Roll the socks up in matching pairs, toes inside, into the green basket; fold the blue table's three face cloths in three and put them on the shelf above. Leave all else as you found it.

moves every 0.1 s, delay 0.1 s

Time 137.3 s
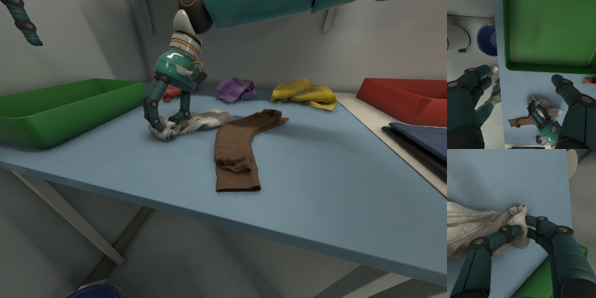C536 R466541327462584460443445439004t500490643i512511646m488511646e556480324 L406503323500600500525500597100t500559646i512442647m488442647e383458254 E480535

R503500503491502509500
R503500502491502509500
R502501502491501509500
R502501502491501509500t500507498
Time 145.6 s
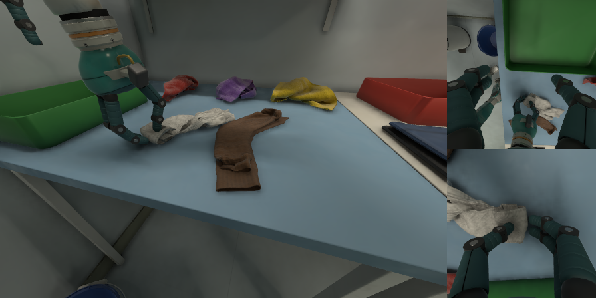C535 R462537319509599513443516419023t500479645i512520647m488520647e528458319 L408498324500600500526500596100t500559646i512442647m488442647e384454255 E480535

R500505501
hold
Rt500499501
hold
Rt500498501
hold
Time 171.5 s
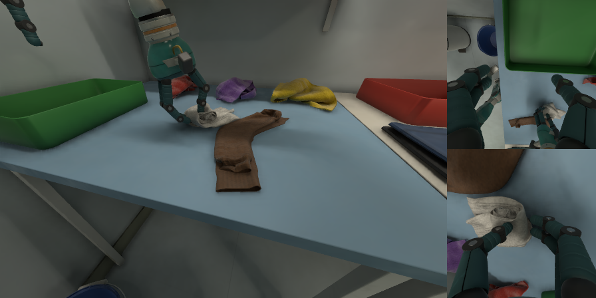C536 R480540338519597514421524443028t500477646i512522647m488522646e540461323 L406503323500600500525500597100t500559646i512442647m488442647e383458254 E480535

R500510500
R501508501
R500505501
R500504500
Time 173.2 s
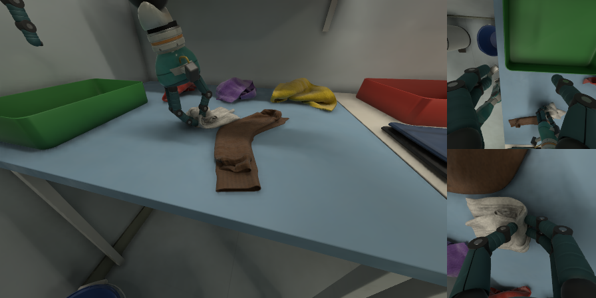C536 R482542340520597514422525443010t500486645i512512647m488513647e541463324 L406503323500600500525500597100t500559646i512442647m488442647e383459254 E480535

R503501502495500506500t500499499i500493499m500493499
R503502502495500506500i500493499m500492499
R502502501497500504500i500493499
Ri500493499m500492499
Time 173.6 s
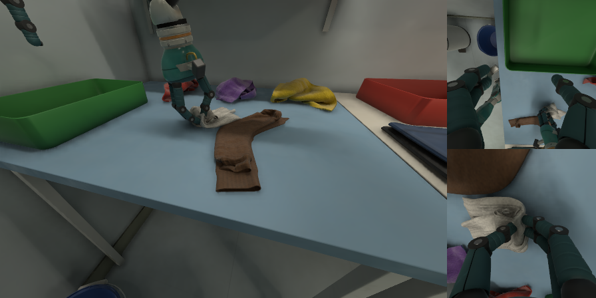C536 R483541340512599509420515442007t500484645i512507648m488509648e547463325 L406503323500600500525500597100t500559646i512442647m488442647e383459254 E480535

Rt500501500i500496499m500494499
Rt500504499i500496498m500494497
Rt500509498i500493497m500492496
Rt500509497
hold
R501501501499500501500
R501499501498500502500
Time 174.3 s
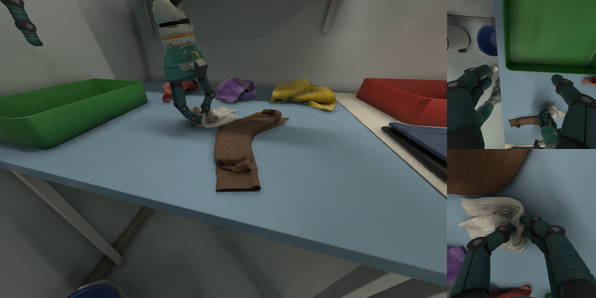C536 R483541340511599508420514441005t500484646i512505647m488506648e547463325 L406503323500600500525500597100t500559646i512442647m488442647e383458254 E480535

R501497500497500504500
R502493501495500506500
R502490502494500508500
R502490502493500509500
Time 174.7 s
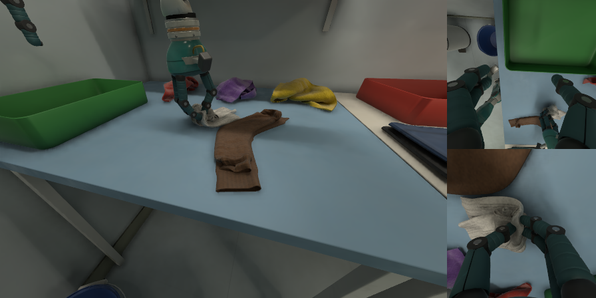C536 R484538340503600502419503441004t500484646i512505647m488506648e553463325 L406503323500600500525500597100t500559646i512442647m488442647e383458254 E480535

R503490502493500510500
R504490503493500510500
R505491503493500510500i500494497
R507492504493500510500
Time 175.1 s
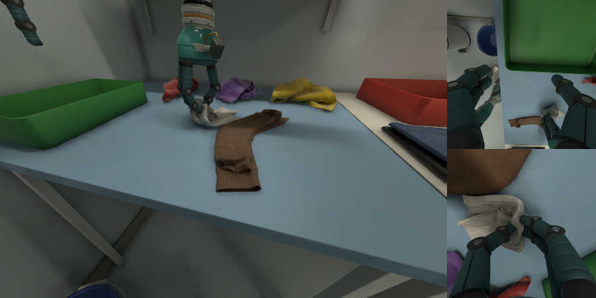C536 R485534341488599491420485442004t500484645i512504647m488506648e562464325 L406503323500600500525500597100t500559646i512442647m488442647e383458254 E480535

R507493505492500510500
R508495506492501510500
R509496507492501510500
R509496506492500511500
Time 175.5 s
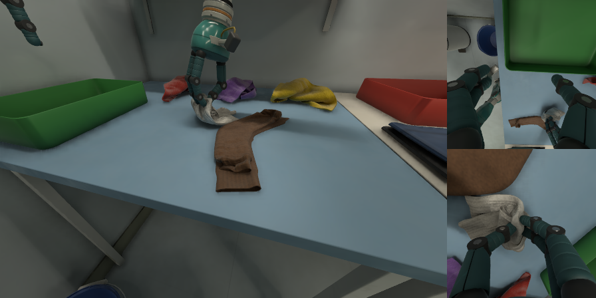C536 R487531343475595482423469444004t500484645i512504647m488506648e569466324 L406503323500600500525500597100t500559646i512442647m488442647e383458254 E480535

R509497506492500511500
R509498507492500511500
R509499507493500510500
R510501507493500510500
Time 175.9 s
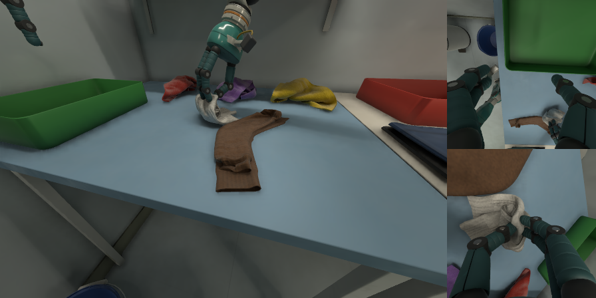C536 R491530346458586470430449450004t500484645i512504647m488506648e577471322 L406503323500600500525500597100t500559646i512442647m488442647e383458254 E480535

R510503506493500509500
R509505506494500508500
R508505506495500507500
R508505506495501507500
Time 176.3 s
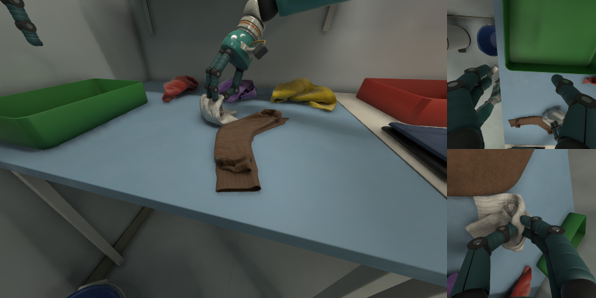C536 R495531349448577463438436455004t500484645i512504647m488506648e580476321 L406503323500600500525500597100t500559646i512442647m488442647e383458254 E480535

R508506505495501506500
R508507505496500506500
R507507505496500505500
R507508505497500504500
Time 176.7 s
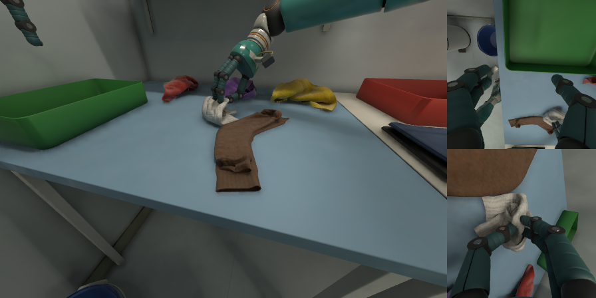C536 R498533351442570459443428459003t500485645i512504647m488506648e581480320 L406503323500600500525500597100t500559646i512442647m488442647e383458254 E480535

R507508504497500504500
R507507505497500504500
R507506505497500504500
R507505505
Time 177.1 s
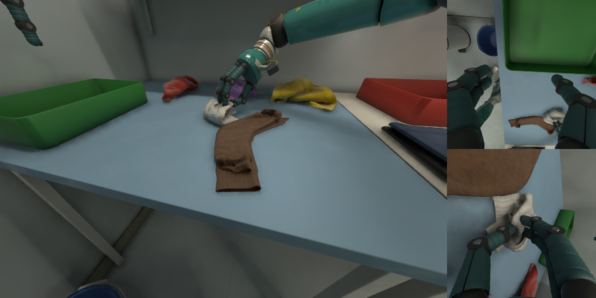C536 R501536353437564455448423463003t500485645i512504647m488506648e580483320 L406503323500600500525500597100t500559646i512442647m488442647e383458254 E480535

R506504504499500502500
R504503503
R502502502
hold
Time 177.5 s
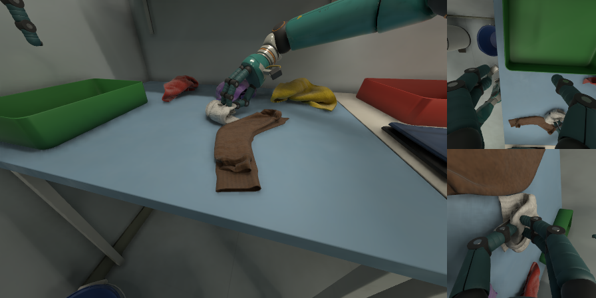C536 R503538355436562455450421464003t500485645i512504647m488506648e580485319 L406503323500600500525500597100t500559646i512442647m488442647e383458254 E480535

hold
R500501500499500500500
hold
R500500500500500500500
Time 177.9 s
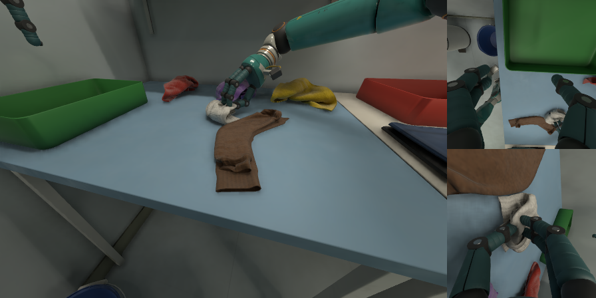C536 R503538355436561454450421465003t500485645i512504647m488506648e579486319 L406503323500600500525500597100t500559646i512442647m488442647e383458254 E480535

hold
Rm500493497
R499499499t500503499i500499498m500498498
R498497499t500498500i500509499m500508499
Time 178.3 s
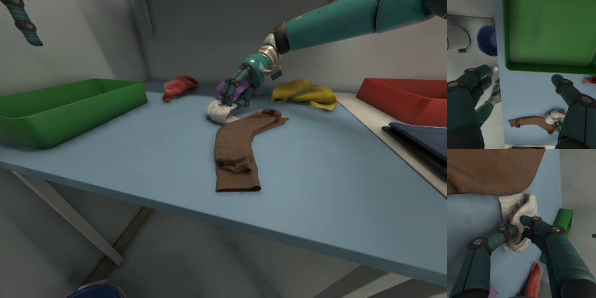C536 R503537355436562454450421465004t500485645i512505647m488506648e579486319 L406503323500600500525500597100t500559646i512442647m488442647e383458254 E480535

R498496499501500499500t500494500i500515499m500514499
R498496499502500498500t500493500i500515500m500514499
R499497499502500497500
R499496499502500497500i500504500m500504500
